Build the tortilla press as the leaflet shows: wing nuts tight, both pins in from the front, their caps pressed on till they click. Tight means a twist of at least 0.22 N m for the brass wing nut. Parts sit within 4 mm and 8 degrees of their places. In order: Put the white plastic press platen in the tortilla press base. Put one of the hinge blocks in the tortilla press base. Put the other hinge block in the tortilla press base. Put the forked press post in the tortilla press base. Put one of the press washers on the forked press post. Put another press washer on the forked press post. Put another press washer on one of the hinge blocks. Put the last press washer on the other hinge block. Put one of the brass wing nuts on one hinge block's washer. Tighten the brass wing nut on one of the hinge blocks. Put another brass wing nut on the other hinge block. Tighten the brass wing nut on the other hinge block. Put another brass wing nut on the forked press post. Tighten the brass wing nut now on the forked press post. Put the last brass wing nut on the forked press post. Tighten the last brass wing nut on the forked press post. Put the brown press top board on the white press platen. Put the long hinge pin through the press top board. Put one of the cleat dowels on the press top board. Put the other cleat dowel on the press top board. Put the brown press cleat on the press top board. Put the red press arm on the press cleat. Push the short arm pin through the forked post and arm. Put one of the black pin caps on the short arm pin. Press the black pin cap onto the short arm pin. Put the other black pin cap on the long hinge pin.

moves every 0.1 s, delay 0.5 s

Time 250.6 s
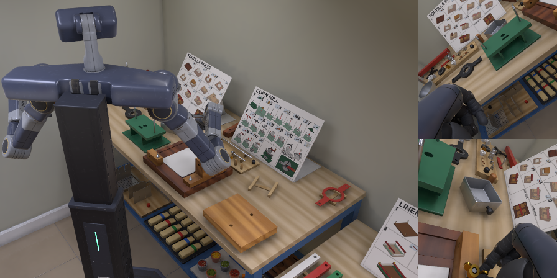C533 R490769674490599500472497596000t514539624i516554625m507545563r490542556l478542551e508732573 L326740670500600500422500438009t518470607i518436608m507456574r490460566l479461560e312734596

Rt500497500i499504500
Rt501492500i499509500m500500502r500499502l500499501
Rt501484501i499517501m500499506r501497503l501497503
Rt500485501i499516501m500499504r500499506l500499504
Rm499499507r500499504l501499503
Rt500495500i500504500m499500505r500500503l501500506
Rm500500505r500500502
Rm500500502r500500502
Rm500500502r500500502
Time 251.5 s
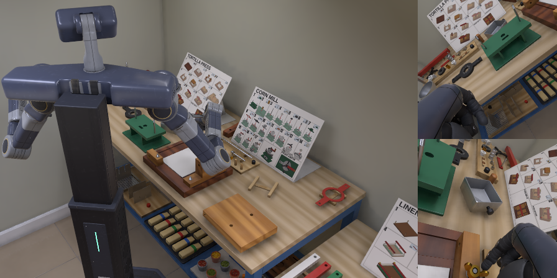C533 R490769674490599500472497596014t515527624i515567625m507544567r490540558l478540553e508732573 L326740670500600500422500438009t518470607i518436608m507456574r490460566l479461560e312734596

Rr500500502
Rm500500501r500500502
Rr500500502
hold
hold
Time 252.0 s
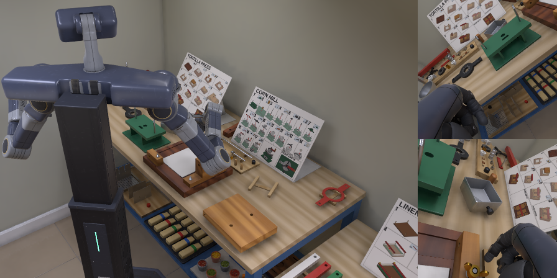C533 R490769674490599500472497596025t515519624i515574626m506544574r490540565l479540559e508732573 L326740670500600500422500438009t518470607i518436608m507456574r490460566l479461560e312734596

R500487499500499500500e509494503
R500477498500497500500e514489505
R501482496500491499500
R502492495500485499500
R502498494500482499500
R503499493501482498500
R503499493501482498500
R502498493501482498500
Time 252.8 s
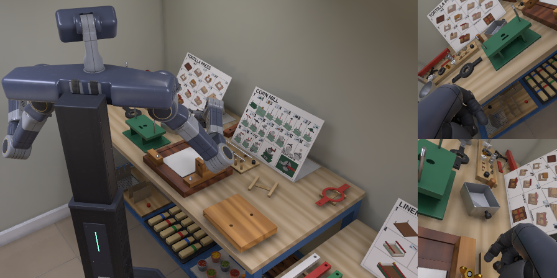C533 R490763673491600499466497594025t515519624i515574626m506544574r490540566l479540559e512728574 L326740670500600500422500438009t518470607i518436608m507456574r490460566l479461560e312734596

R502499493501482498500
R502499493501482498500
R502499493501483499500e508490508
R503500493501483499500
R503500493501482498500
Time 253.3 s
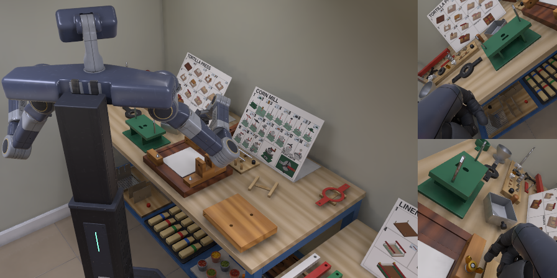C533 R492762670495600498436498577025t515519624i515574626m506544574r490540566l479540559e516724577 L326740670500600500422500438009t518470607i518436608m507456574r490460566l479461560e312734596

R502499493501483498500
R501499494501486499500
R501499496501490500500
hold
R500500499500499500500
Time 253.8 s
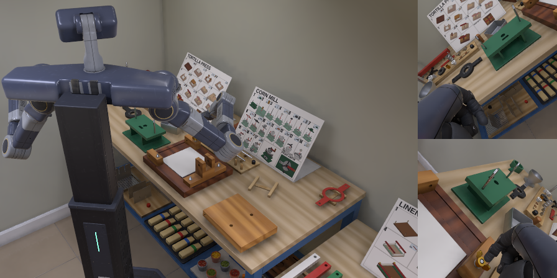C533 R493762667499600499414499551025t515519624i515574626m506544574r490540566l479540559e520720581 L326740670500600500422500438009t518470607i518436608m507456574r490460566l479461560e312734596

hold
hold
R500506498
R500512498
R499513498
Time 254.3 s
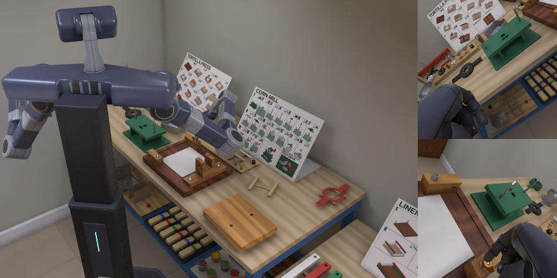C533 R494762666499600500407500537025t515519624i515574626m506544574r490540566l479540559e521718583 L326740670500600500422500438009t518470607i518436608m507456574r490460566l479461560e312734596

R498511499
R494507502
R490502505
R491500507e502497509
R494500507
R496500508i499503500
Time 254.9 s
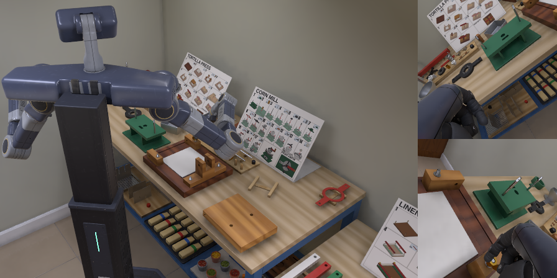C533 R494767665499600500407500538025t515519624i515574626m506544574r490540566l479540559e519721583 L326740670500600500422500438009t518470607i518436608m507456574r490460566l479461560e312734596

R498499509i499504500
R501499509
R504499508i499504500
R507499507i498504500
R509500505
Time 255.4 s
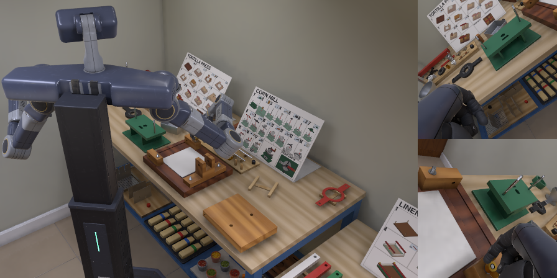C533 R490768668499600500407500537024t515519624i516572626m506544574r490540566l479540559e519720586 L326740669500600500422500438009t518470607i518436608m507456574r490460566l479461560e312734596

R510500503
R512499500
R512499497i499497499
R512500495i500495499
R510500493i500493499
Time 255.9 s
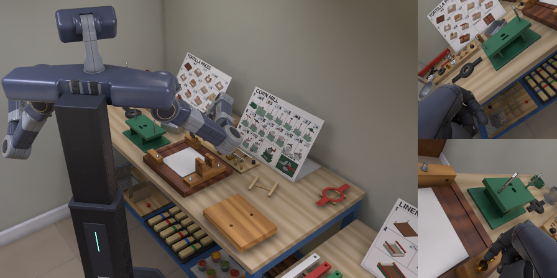C533 R491768673499600499407500537027t515519624i515577626m506544574r490540566l479540559e519719590 L326740670500600500422500438009t518470607i518436608m507456574r490460566l479461560e312734596

R509499491i501491500
R506499489i501490500
R504500488i502490500
R500500488i502491499
R497500489
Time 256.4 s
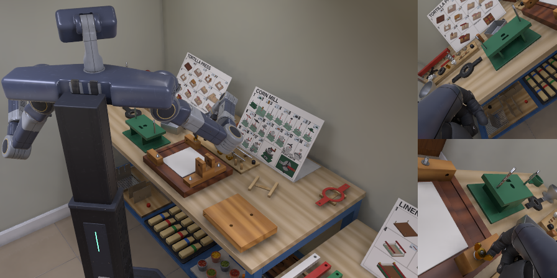C533 R496768672499600500407499537029t515519624i514581625m506544574r490540566l479540559e520719589 L326740670500600500422500438009t518470607i518436608m507456574r490460566l479461560e312734596

R494500491i502496500e500500495
R492500493e500499496
R490500496i501502501
R489500498i500504501
R489500501i500506501
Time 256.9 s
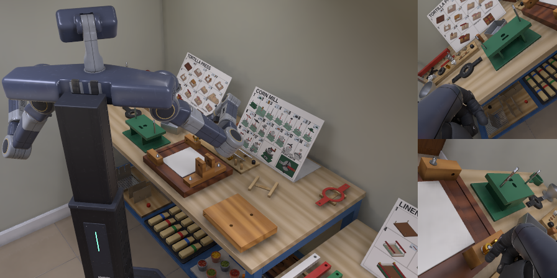C533 R498768668499600500408499538024t515519624i514572625m506544574r490540566l479540559e520720584 L326740670500600500422500438009t518470607i518436608m507456574r490460566l479461560e312734596

R489500503i499508501
R491500505i499508501
R493500507i499509500
R496500509i499508500
R498499509i499507500
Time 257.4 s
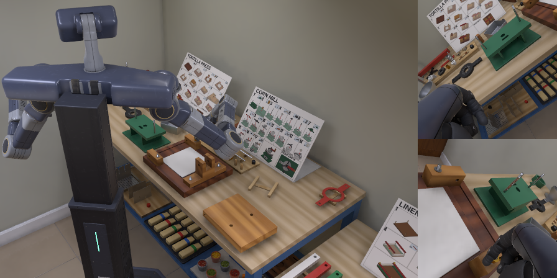C533 R493768666499600500407500538022t515519624i516568625m506544574r490540566l479540559e519720583 L326740669500600500422500438009t518470607i518436608m507456574r490460566l479461560e313734596

R500499508i499505500
R503499508
R506499507
R509500505i499501500
R510500502
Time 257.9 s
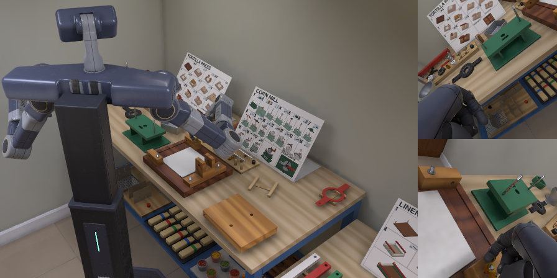C533 R490769669499600500407500537025t515519624i516575625m506544574r490540566l479540559e519720587 L326740669500600500422500438009t518470607i518436608m507456574r490460566l479461560e313734596

R511500500i499498500
R511500498i499496500
R511500496i499494500
R510500493i499492500
R509500492i500491500
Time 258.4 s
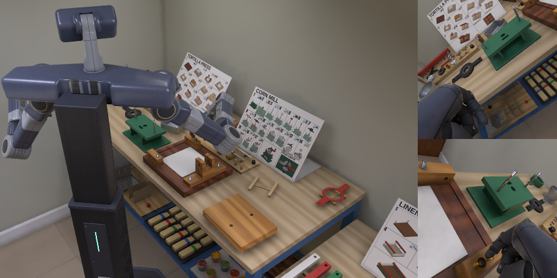C533 R492769673499600500407499537028t515519624i515580625m506544574r490540566l479540559e519719590 L326740670500600500422500438009t518470607i518436608m507456574r490460566l479461560e312734596

R506500493i501489500
Ri502489499
hold
Ri502493499
hold
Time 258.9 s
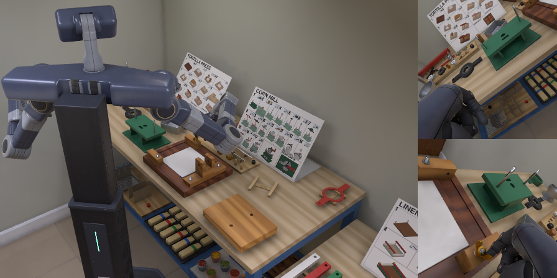C533 R496769672499600500407499538029t515519624i513581626m506544574r490540566l479540559e519719589 L326740670500600500422500438009t518470607i518436608m507456574r490460566l479461560e312734596

R501500494e503498498
R501500491
R500499490i501498500
R497499489i501499500
R494500491i500501500
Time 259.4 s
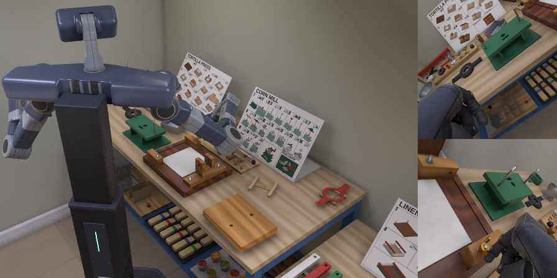C533 R498769671499600500407500538024t515519624i515572625m506544574r490540566l479540559e520719588 L326740670500600500422500438009t518470607i518436608m507456574r490460566l479461560e313734596

R492500493i500503500
R490500496i500504500
R489500498i500505501
R489500500i500507501
R489500502i499507501
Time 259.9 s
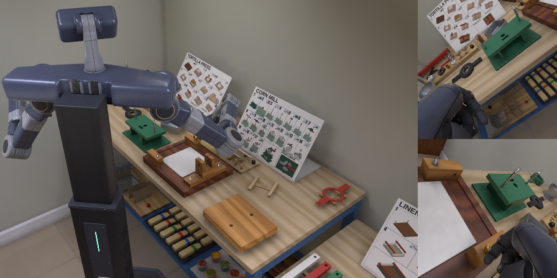C533 R497769667499600500407500538022t515519624i516569625m506544574r490540566l479540559e520720584 L326740670500600500422500438009t518470607i518436608m507456574r490460566l479461560e312734596

R490500505i499507501
R492500507i499507501
R495500508
R498500509i499505500
R500499509
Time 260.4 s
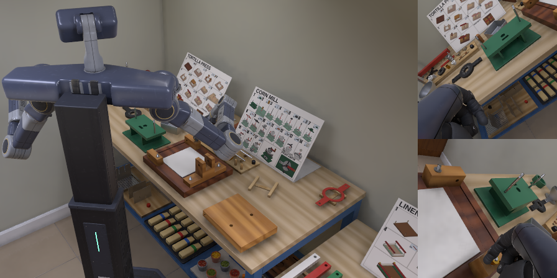C533 R493769666499600500407500538023t515519624i516571625m506544574r490540566l479540559e519721583 L326740670500600500422500438009t518470607i518436608m507456574r490460566l479461560e312734596

R502499508
R505499507
R508499506
R509500503i499500499
R510500501i499498499e504494502
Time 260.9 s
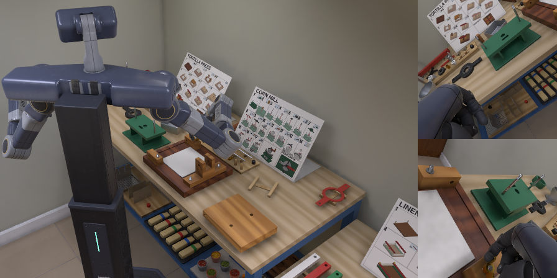C533 R490769670499600500407500537026t515519624i515576626m506544574r490540566l479540559e518721588 L326740669500600500422500438009t518470607i518436608m507456574r490460566l479461560e312734596

R511500498i499496499e504495500
R512500496i499495500
R511500494i500493500
R509499492i501492500
R507500490i501490499
